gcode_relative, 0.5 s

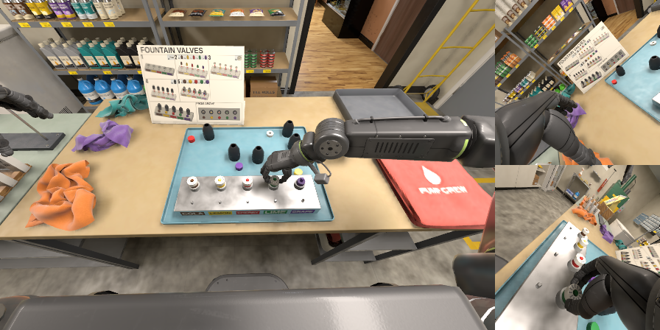R 402 -89 87, 0 0 -100, 22 98 0, 22, tips 13 22 104, 20 55 105, 6 57 105, -9 36 47, -18 35 43. L 382 402 308, 0 0 -100, -100 0 0, 81, tips 13 10 103, 18 -89 104, 3 -89 105, -11 -90 102, -24 -88 86. Base. Head -1 53. Camera 126 -1 529, 60 -2 -80, -2 -100 0

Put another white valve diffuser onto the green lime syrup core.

T1 G91 G1 X4.9 Y-0.7 Z9.7 A0.0 B0.0 C0.0 S29.9
T1 M100 (thumb) 0.0 -9.8 1.1
T1 M100 (index) 0.9 4.3 0.2
T1 M100 (middle) 0.0 6.7 1.2
